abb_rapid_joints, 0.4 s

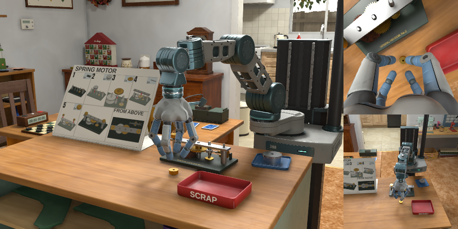R joints 14 0 39 61 0 80 -25, 688 -160 68, 0 0 -100, 98 19 0, 41, tips 0 -30 157, 30 0 157, 0 30 157, -30 0 157. Torso joints 511. Base. Camera 1602 384 423, -84 -50 -23, -51 86 -1
MoveAbsJ [14.1,0.4,39.1,60.8,-0.2,80.1,-25.3], vmax, fine, tool0;
g_MoveTo 41.1;
Set_thumb [0.0,-30.2,157.1];
Set_index [29.7,0.0,157.4];
Set_middle [0.0,29.9,157.3];
Set_ring [-30.0,0.0,157.5];
Set_torso [511.2];
Set_base [0.0,0.0,0.0];

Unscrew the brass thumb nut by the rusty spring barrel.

MoveAbsJ [9.5,9.0,32.4,65.2,0.6,82.2,17.5], vmax, fine, tool0;
Set_index [29.8,0.0,157.4];
Set_middle [0.0,30.0,157.3];
Set_ring [-30.2,0.0,157.5];
